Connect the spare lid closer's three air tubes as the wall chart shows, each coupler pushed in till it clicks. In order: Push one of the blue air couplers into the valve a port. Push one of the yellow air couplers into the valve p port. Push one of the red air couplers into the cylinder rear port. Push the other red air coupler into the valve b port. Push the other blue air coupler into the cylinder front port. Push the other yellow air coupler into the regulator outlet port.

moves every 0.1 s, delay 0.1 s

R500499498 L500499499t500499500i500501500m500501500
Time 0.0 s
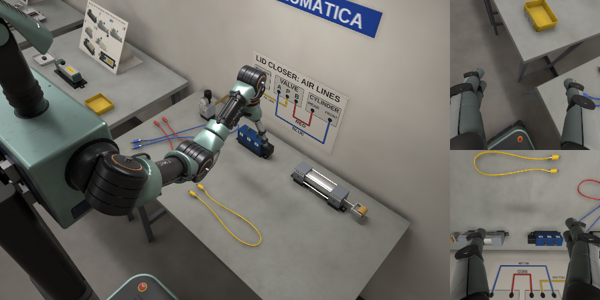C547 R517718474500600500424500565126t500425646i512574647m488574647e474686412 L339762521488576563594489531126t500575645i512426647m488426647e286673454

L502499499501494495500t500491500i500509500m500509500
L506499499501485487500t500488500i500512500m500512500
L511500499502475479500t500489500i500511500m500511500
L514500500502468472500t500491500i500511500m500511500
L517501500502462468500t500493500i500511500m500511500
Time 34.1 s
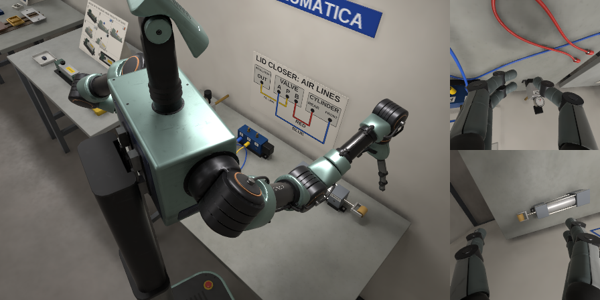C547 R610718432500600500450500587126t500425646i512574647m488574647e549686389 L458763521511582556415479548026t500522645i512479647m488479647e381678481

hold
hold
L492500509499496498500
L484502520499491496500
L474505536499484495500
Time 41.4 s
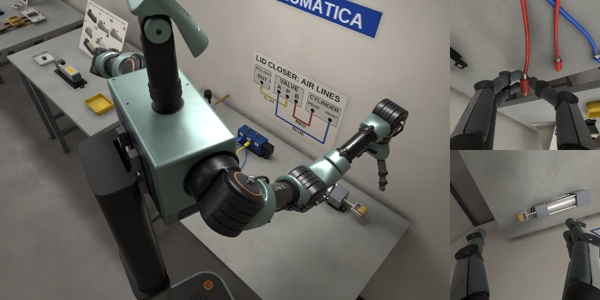C547 R609718432500600500450500587126t500425646i512574647m488574647e549686389 L430774570490592537403499477009t500513644i512488646m488487646e395666505

L544486469516534508500
L548490463511532507500t500480490i500516493m500517493
L553494461506531505500t500477488i500518491m500519491
L555498464503529505500t500481491i500515493m500516493
L557501467502529506500
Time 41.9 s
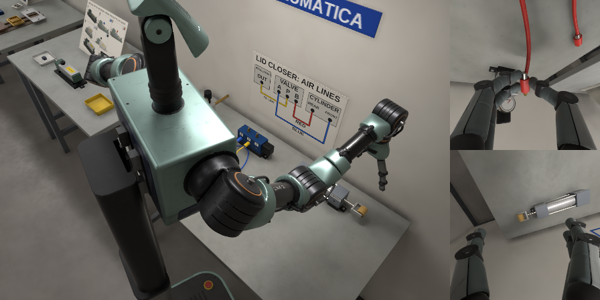C547 R609718432500600500450500587126t500425646i512574647m488574647e549686389 L455768555508581558407485533008t500513644i512488646m488487646e391673498

L558503469503530507500
L552503473505529509500t500480490i500516493m500517493
L541502479506524510500t500477488i500518491m500519491
L524500487505515507500t500475486i500520490m500521490
L509500494
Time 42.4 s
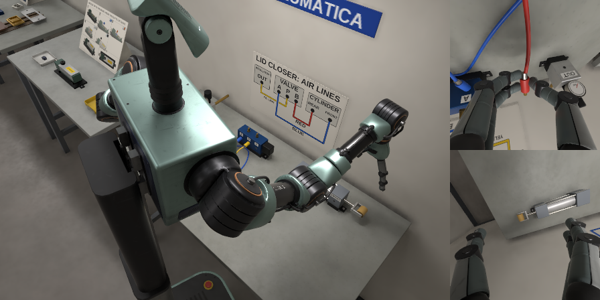C547 R610718432500600500450500587126t500425646i512574647m488574647e549686389 L482769542524580555436470571008t500513644i512488646m488487646e398697480

L501499498501502501500t500480490i500516493m500517493
Lt500482491i500515493m500516493
L499499499
L499499499
hold
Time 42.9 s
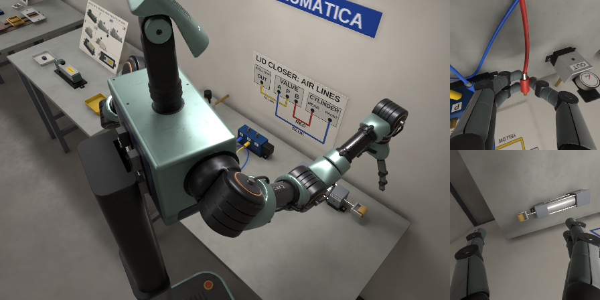C547 R609718433500600500450500587126t500425646i512574647m488574647e548686389 L485770541525579556442467574008t500513644i512488646m488487646e400699478

hold
L499499499
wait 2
L499499499
hold
B499498499
B497488497
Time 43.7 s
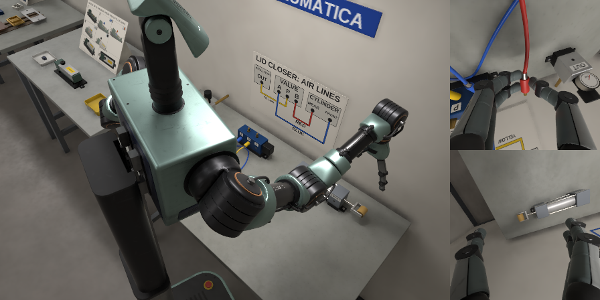C547 R609718432500600500450500587126t500425646i512574647m488574647e548686389 L484770541525579556441467574008t500513644i512488646m488487646e400699478

B493473494
B489459491
B485448488
B484443487
B484444487
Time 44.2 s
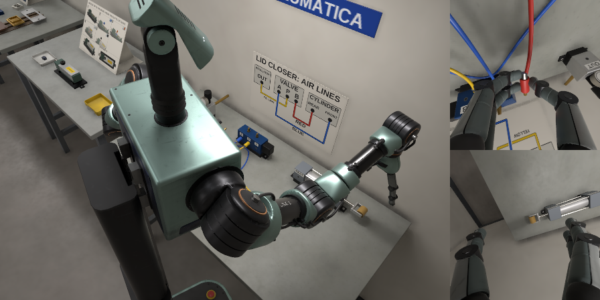C547 R614718415500600499453501588126t500425646i512574647m488574647e552687371 L492770526526579555443467575008t500513644i512488646m488487646e406699464

B486453489
B489463491
B494478495
hold
hold
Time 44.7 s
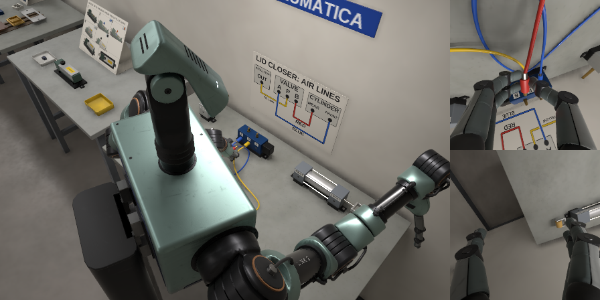C547 R621718384499600500456499590126t500425646i512574647m488574647e557686346 L502769500528579554446466577008t500513644i512488646m488487646e414699444

hold
hold
hold
hold
hold
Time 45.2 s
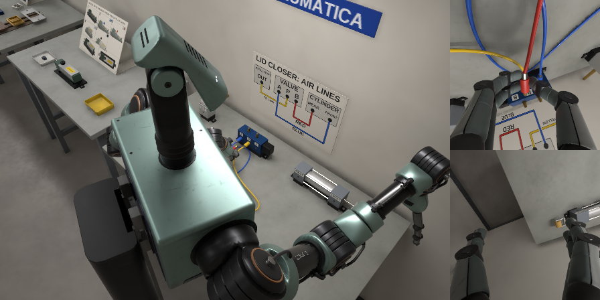C547 R620718387500600500456500590126t500425646i512574647m488574647e557686346 L502770502528579554446467577008t500513644i512488646m488487646e414699444

hold
hold
hold
hold
L501498497
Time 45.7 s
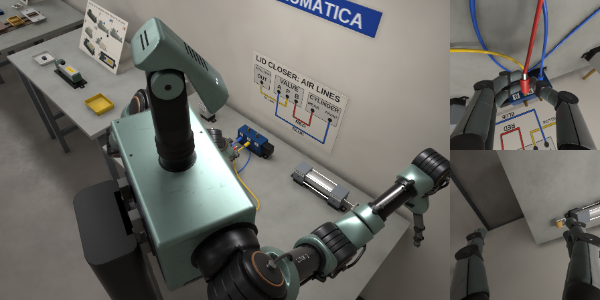C547 R621718386500600500456500590126t500425646i512574647m488574647e557686346 L502770502528579554446467577008t500513644i512488646m488487646e414699444

L511498490498499498500
L524499482496497497500
L537499473494497494500
L544499467493499492500
L548497463492500490500
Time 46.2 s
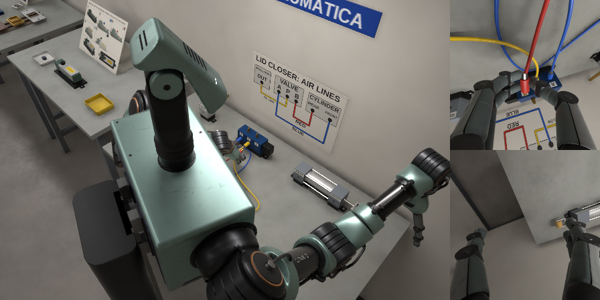C547 R620718386500600500456500590126t500425646i512574647m488574647e557686346 L511770496530581551442473577008t500513644i512488646m488487646e421706438

L548496462492501489500
L548496463491501490500
L549498465490500492500
L550501467487498497500
L549505470485497504500
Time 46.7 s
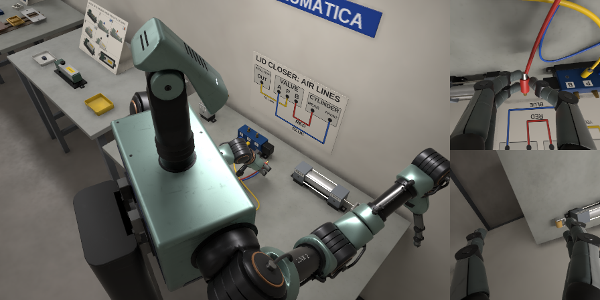C547 R620718386500600500456500590126t500425646i512574647m488574647e557686346 L536769478544581539440494580008t500513644i512488646m488487646e438717422

L545509476484496513500t500480490i500516493m500517492
L539511482483497519500t500477488i500518491m500519491
L531512490485498520500t500475486i500520490m500521490
L522512497488498517500t500474485i500521489m500522489
L515511502492498513500i500521490
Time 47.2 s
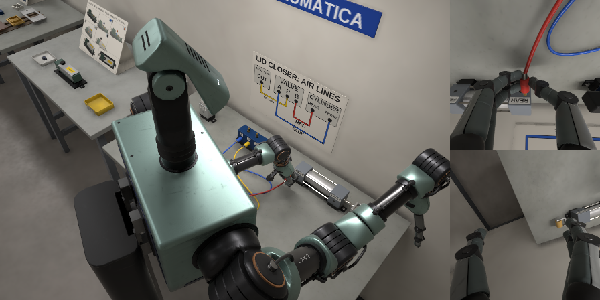C547 R621718386500600500456500590126t500425646i512574647m488574647e557686346 L558775467523596516436502576008t500513644i512488646m488487646e473716421

L509509504495499509500
L504505503t500476487i500519491m500521490
L501501501t500479489i500517492m500518492
Lt500481491i500515493m500516493
Lt500482491
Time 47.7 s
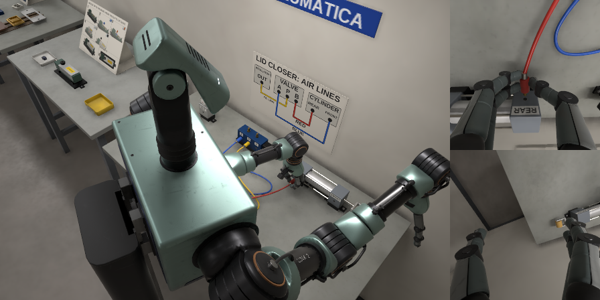C547 R621718386500600500456500590126t500425646i512574647m488574647e557686346 L563779468509599508434500575008t500513644i512488646m488487646e487710427

Li500515494
hold
hold
hold
L501499501
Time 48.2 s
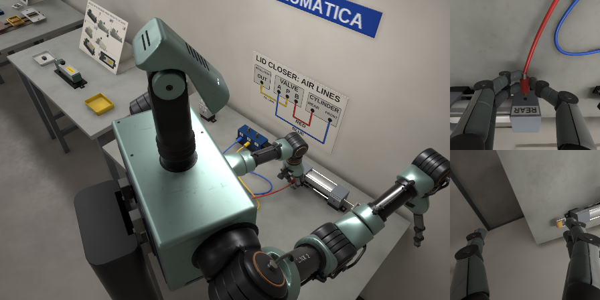C547 R621718386500600500456500590126t500425646i512574647m488574647e557686346 L563779468509599508434500575008t500513644i512488646m488487646e487710427

L503499503501499499500
L504499504
L503499504
L503499503
L503499503
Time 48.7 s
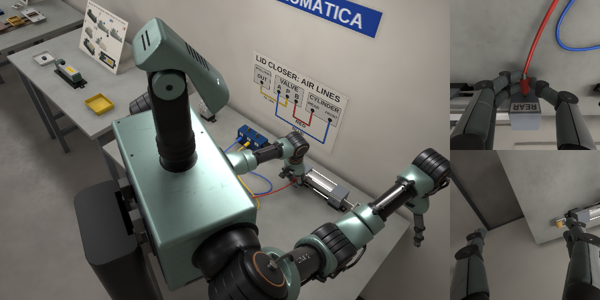C547 R621718386500600500456500590126t500425646i512574647m488574647e557686346 L565780470510599509434500575008t500513644i512488646m488487646e488710428

L503499502
L502498502
L502498502t500479489i500517492m500518492
Lt500476488i500520491m500521491
Lt500474485i500522489m500523489
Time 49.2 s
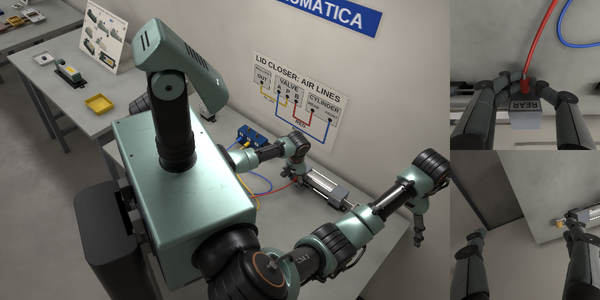C547 R620718386500600500456500590126t500425646i512574647m488574647e557686346 L566780471509599509434500575008t500513644i512488646m488487646e490708430

hold
hold
hold
L502498503
L503498504
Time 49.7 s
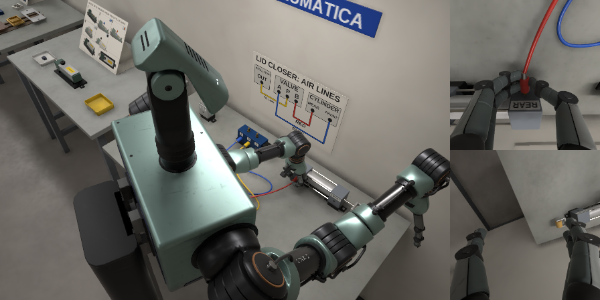C547 R621718386500600500456500590126t500425646i512574647m488574647e557686346 L566780471509599509434500575008t500513644i512488646m488487646e490708430

L505497506
L506497506
L507497508
L508497509
L508497509
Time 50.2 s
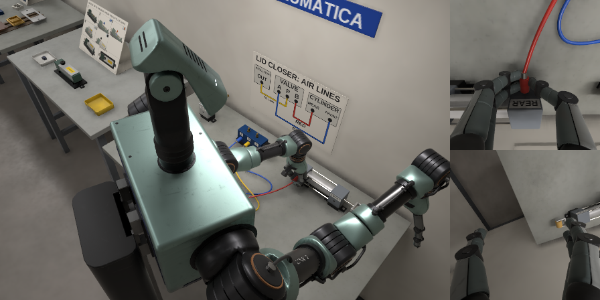C547 R620718385500600500456500590126t500425646i512574647m488574647e557686346 L567780472509599508434500575008t500512644i512488646m488487646e492707431

hold
L503497504501500499500
L501497501
L498498498
L496498496
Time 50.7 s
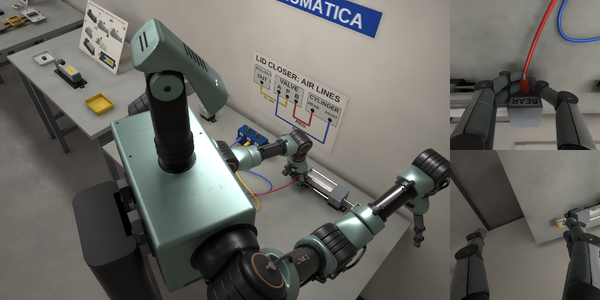C547 R621718386500600500456500590126t500425646i512574647m488574647e557686346 L567780473509599509434499575008t500513644i512488646m488487646e493706432

L495498496
L496498496
hold
hold
L498498497t500475486i500521490m500522489
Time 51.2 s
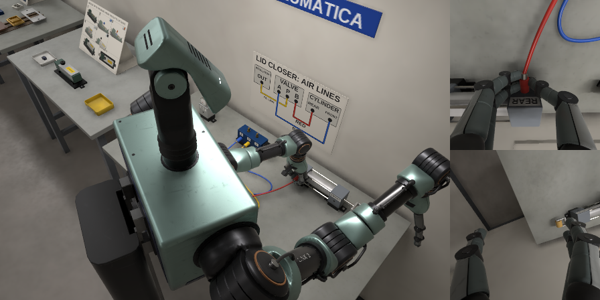C547 R621718386500600500456500590126t500425646i512574647m488574647e557686346 L567780472510599509434500575008t500513644i512488646m488487646e491708430

L499498499t500482491i500515493m500516493
L500498499t500497498i500502498m500503498
L500498500t500508501i500493500m500494500
L500498500t500509502i500491501m500493500
L499497500t500509502i500491501m500492500
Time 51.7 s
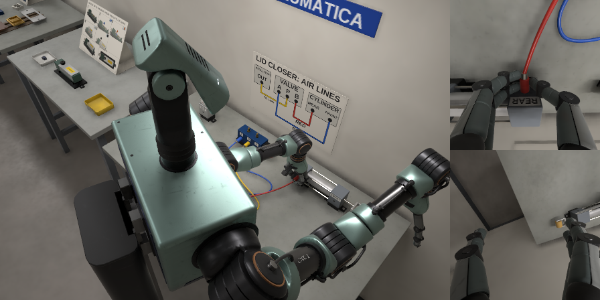C547 R620718386500600500456500590126t500425646i512574647m488574647e557686346 L567779473510599509434500575017t500518644i512484646m488483646e492707431

L494492495501500498500t500505501m500496500
L488486491502500496500t500501500i500498500
L483480489504499493500i500501500
L479475491506497489500
L474475494507496485500i500501500
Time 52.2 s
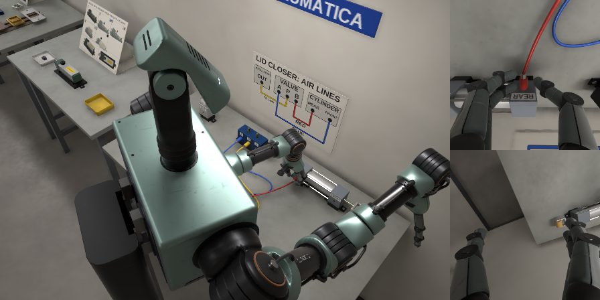C547 R621718386500600500456500590126t500425646i512574647m488574647e557686346 L562772469519597515433502574026t500522645i512479647m488479646e479714425

L468476497508495483500
L459478500509493481500
L450480503509491481500
L439484506508489486500
L435489508506488491500
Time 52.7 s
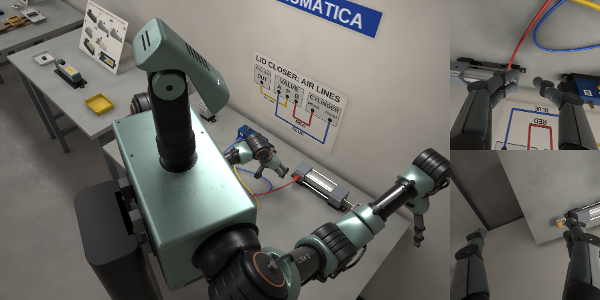C547 R621718386499600500456500590126t500425646i512574647m488574647e557686346 L544762470542586531426512567025t500522645i512479647m488479646e451719418

L434496511504488497500
L435501512502487502500
L436504514502486505500
L434505514502485507500
L433505514503484506500
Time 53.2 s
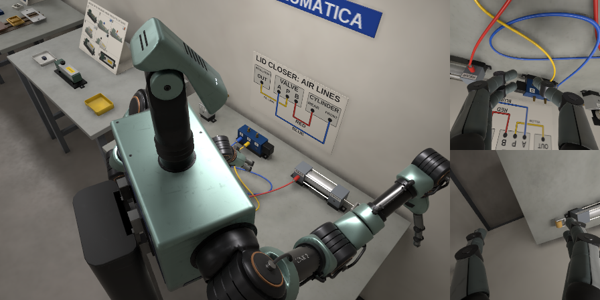C547 R621718386500600500456500590126t500425646i512574647m488574647e557686346 L510761476533583545413508549025t500522645i512479647m488479646e417708427

L436504513504485504500
L444502511504489502500
L454501507503492500500
L474500503
hold
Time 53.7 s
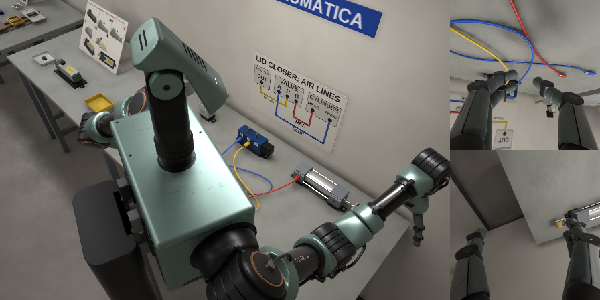C547 R620718386500600500456500590126t500425646i512574647m488574647e557686346 L481763481519582554405502531025t500522645i512479647m488479646e398686442

L499499499
hold
hold
hold
hold
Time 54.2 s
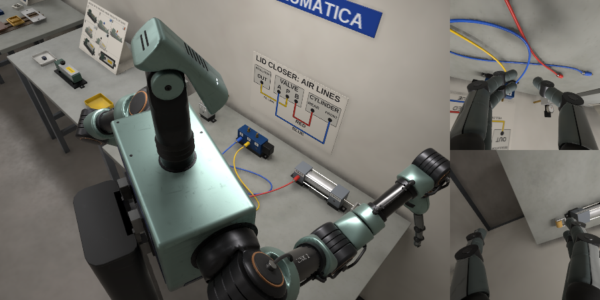C547 R621718386500600500456500590126t500425646i512574647m488574647e557686346 L481763481519582554405502530025t500522645i512479647m488479646e397683444

hold
L495501510498494498500
L489503524497488495500
L482505540497481493500
L477507552498476492500
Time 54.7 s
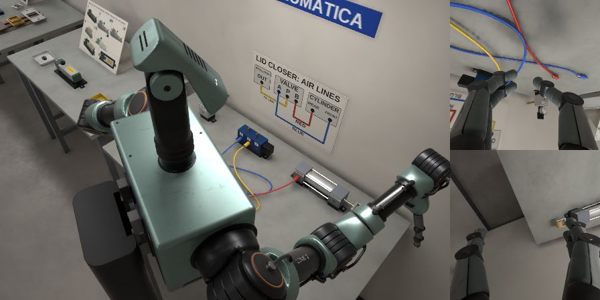C547 R620718386500600500456500590126t500425646i512574647m488574647e557686346 L478764488517583554402507520025t500522645i512479647m488479646e398679450

L476508559499474492500
L477508558498475492500
L480510554492474493500
L483511549486472493500
L486511538480472493500
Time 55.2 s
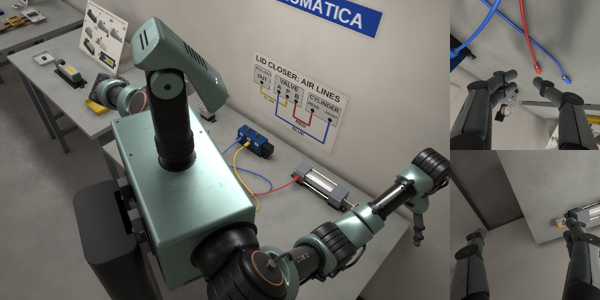C547 R620718386500600500456500590126t500425646i512574647m488574647e557686346 L465771519502587548408520467025t500522645i512479647m488479646e407668469

L487510525477473494500
L487510516475476495500
L488510510474479496500
L492510506477486496500
L496510502483494496500
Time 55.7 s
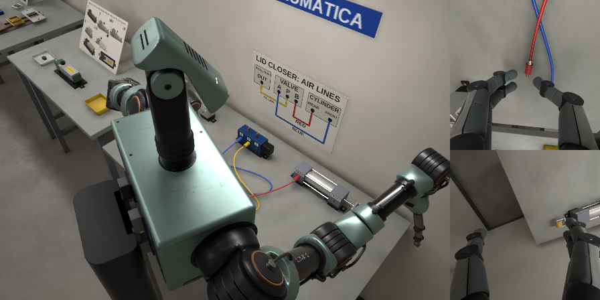C547 R620718386500600500456500590126t500425646i512574647m488574647e557686346 L459777528498600508429505429025t500522645i512479647m488479646e417677470

L498507500491498498500
hold
hold
hold
hold
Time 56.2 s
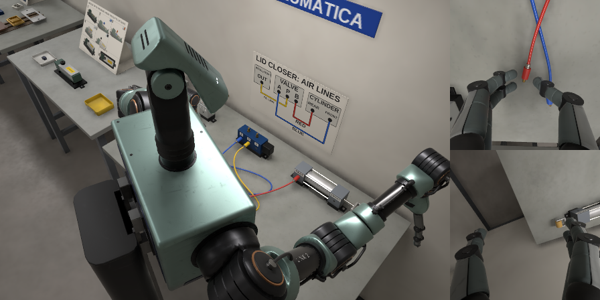C547 R621718386500600500456500590126t500425646i512574647m488574647e557686346 L459779528500600500431500428025t500522645i512479647m488479646e421681470

hold
hold
L499500498500504500500
L499501497500507500500
L498503496500508500500
L498504496500508500500
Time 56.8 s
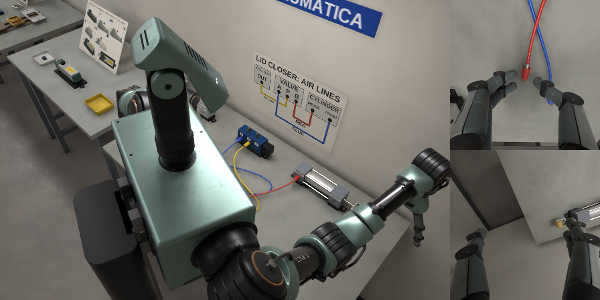C547 R621718386500600500456500590126t500425646i512574647m488574647e557686346 L459780528500600500427500431025t500522645i512479647m488479646e421681469

L499507497500508500500
L500510498500508500500
L499512498
L499512498
L499511499
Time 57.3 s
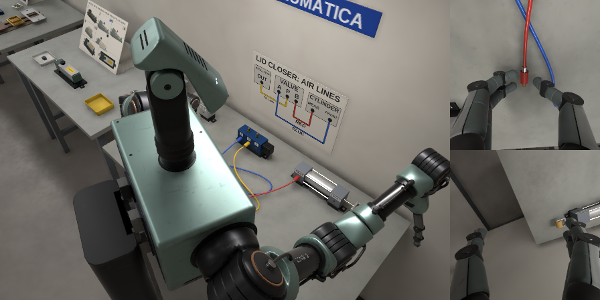C547 R620718386500600500456500590126t500425646i512574647m488574647e557686346 L458784527500600500419500441025t500522645i512479647m488479646e423685468

L500510498
L499507498
L500504498
L499502499
L500500499
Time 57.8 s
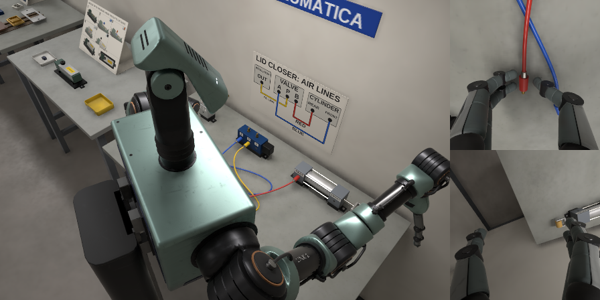C547 R621718386500600500456500590126t500425646i512574647m488574647e557686346 L458789527500600500419500441025t500522645i512479647m488479646e427689466

hold
hold
Lt500496500i500504500m500504500
hold
Lt500496500i500504500m500504500
Lt500496500i500504500m500504500
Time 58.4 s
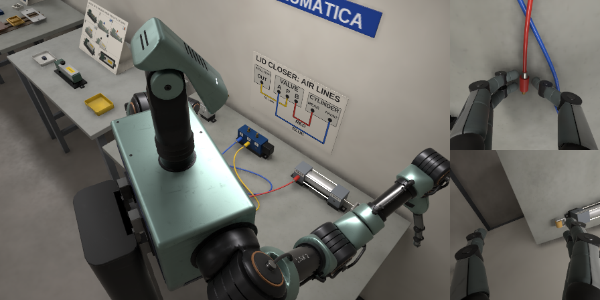C547 R620718386500600500456500590126t500425646i512574647m488574647e557686346 L458790527500600500419500441020t500519645i512482646m488482646e428690466

Lt500496500i500504500m500504500
Lt500496500i500504500m500504500
Lt500496500i500504500m500504500
Lt500501500i500499500m500504500
Lt500490496i500507497m500507497
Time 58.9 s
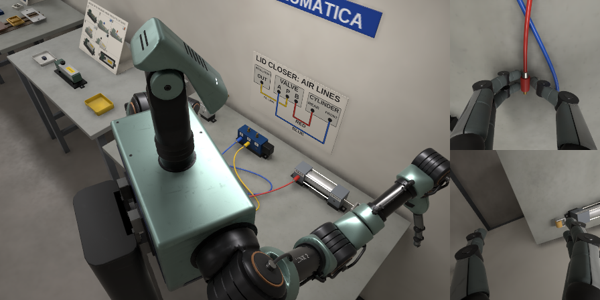C547 R620718386500600500456500590126t500425646i512574647m488574647e557686346 L458789527500600500419500441013t500516646i512486647m488486647e428690466

Lt500479489i500516493m500515493
Lt500470483i500523489m500521489
Lt500472484
Lt500475487i500520491m500519491
Lt500480490i500516493m500515493
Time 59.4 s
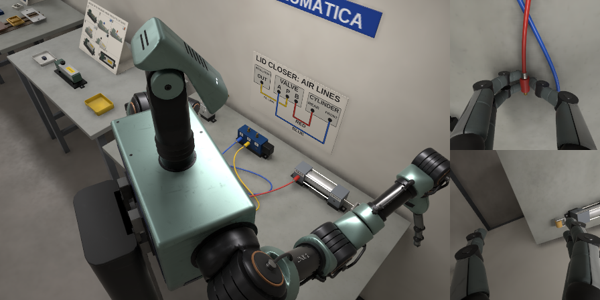C547 R621718386500600500456500590126t500425646i512574647m488574647e557686346 L458790527500600500419500441009t500513644i512487646m488488646e428690466

Lt500482492i500515494m500514494
hold
hold
hold
L498493497502501500500
L496486494504502501500
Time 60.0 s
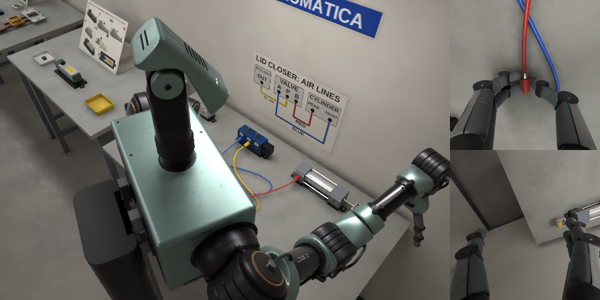C547 R621718386500600500456500590126t500425646i512574647m488574647e557686346 L458790527500600500419500441009t500514644i512487646m488488646e428690466

L497479491507505502500
L501476488510509503500
L508475486514515503500
L515475485517521504500
L524476484519528504500
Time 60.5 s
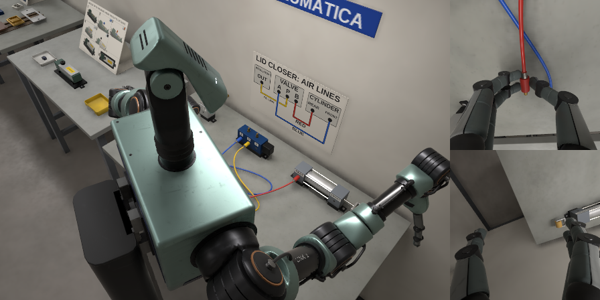C547 R620718386500600500456500590126t500425646i512574647m488574647e557686346 L459780524497599515412504453009t500514644i512487646m488488646e414678468

L532477483520534504500
L538481480519536504500
L543483478518536504500
L549487477513533504500t500480490i500517492m500515493
L553491478507530504500t500481491i500516493m500514494
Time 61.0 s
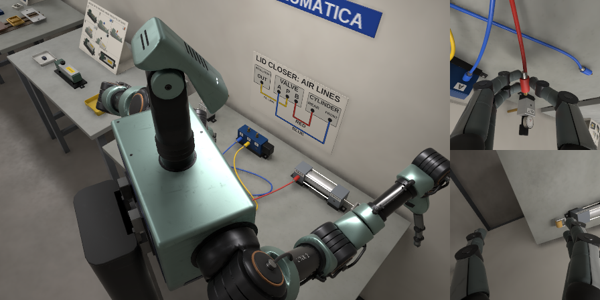C547 R621718386500600500456500590126t500425646i512574647m488574647e557686346 L476770516508588547401504511009t500514644i512487646m488488646e408675465

L556498480500527506500
L556503483495525508500
L554509488489524510500
L550512492485523511500
L544515497484520511500t500480490i500517493m500516493
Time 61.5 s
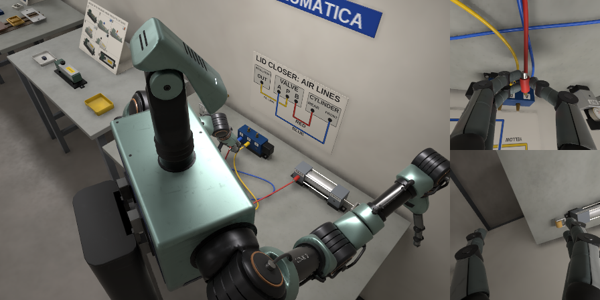C547 R621718386500600500456500590126t500425646i512574647m488574647e557686346 L507771507519592534419495559009t500514644i512487646m488488646e429702453

L536516501485517510500t500477488i500519491m500518492
L526515504488512507500t500475487i500521490m500520491
L516512505493508505500t500474485i500522489m500521490
L507507503497504503500
Lt500476487i500521490m500519491
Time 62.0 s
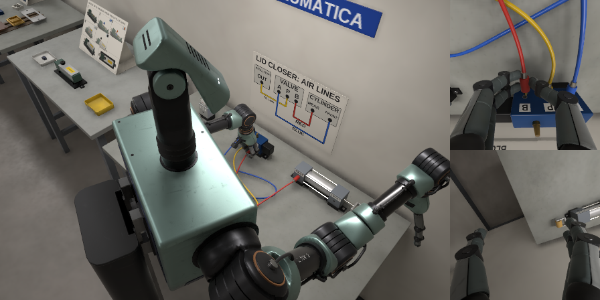C547 R621718386500600500456500590126t500425646i512574647m488574647e557686346 L522779508511599510436499576008t500513644i512487646m488488646e454706454

Lt500480490i500519492m500517492
Lt500483492i500516493m500515493
hold
hold
hold
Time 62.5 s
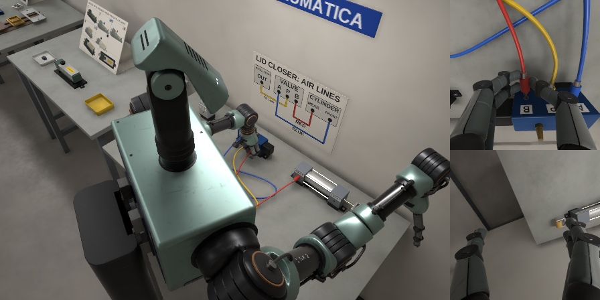C547 R620718386500600500456500590126t500425646i512574647m488574647e557686346 L522779508511599510436499577009t500513644i512487646m488487646e454706454

hold
L499498499
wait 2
L501499501499502501500
L503499503498504502500
L504498504
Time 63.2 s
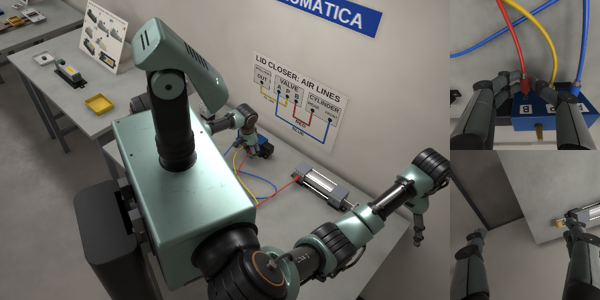C547 R620718386500600500456500590126t500425646i512574647m488574647e557686346 L522780509510599510436499577009t500513644i512487646m488487646e455706454

L504498503
L503498502
L502499501
L502499501
L503499502
